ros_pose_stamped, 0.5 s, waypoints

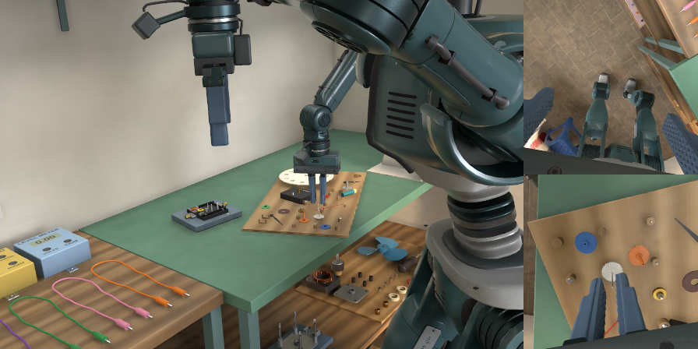R 195 -432 71, -1 0 -100, 95 -30 -1, 12. L 392 141 410, 0 0 -100, 0 -100 0, 110. Base. Camera 352 837 571, -1 -95 -32, -100 3 -5
right_pose: {position: {x: 0.1948, y: -0.4316, z: 0.0709}, orientation: {x: -0.805, y: -0.593, z: 0.002, w: 0.003}}
right_gripper: {position: 0.0122}
left_pose: {position: {x: 0.3918, y: 0.1407, z: 0.4103}, orientation: {x: 1.000, y: 0.000, z: 0.000, w: 0.000}}
left_gripper: {position: 0.1100}
base: {forward: 0.0000, left: 0.0000, turn_left: 0.000}

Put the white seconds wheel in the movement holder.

right_pose: {position: {x: 0.1949, y: -0.4317, z: 0.0453}, orientation: {x: -0.806, y: -0.591, z: 0.000, w: 0.004}}
left_pose: {position: {x: 0.3919, y: 0.1404, z: 0.4109}, orientation: {x: 1.000, y: 0.000, z: 0.000, w: 0.000}}
base: {forward: -0.0002, left: -0.0002, turn_left: 0.000}
